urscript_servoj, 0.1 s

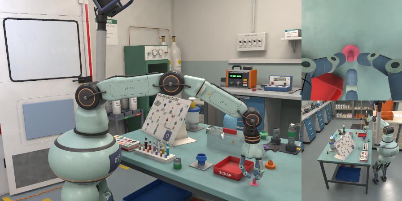R joints 1 70 45 2 55 119, 697 -3 823, 8 2 -100, -50 -86 -6, 20, tips 0 -19 146, 15 9 145, -16 9 146. Torso joints 311. Base. Camera 514 -1104 1342, -22 96 -18, 98 22 -3
servoj([0.0119, 1.2275, 0.7880, 0.0299, 0.9562, 2.0745])
rq_move(218)
set_thumb([0.000, -0.019, 0.146])
set_index([0.015, 0.009, 0.145])
set_middle([-0.016, 0.009, 0.146])
set_torso([0.311])
set_base([0.000, 0.000, 0.0000])

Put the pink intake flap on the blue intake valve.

servoj([0.0091, 1.2555, 0.7708, 0.0295, 0.9433, 2.0766])
rq_move(228)
set_thumb([0.000, -0.016, 0.147])
set_index([0.014, 0.008, 0.147])
set_middle([-0.013, 0.007, 0.147])
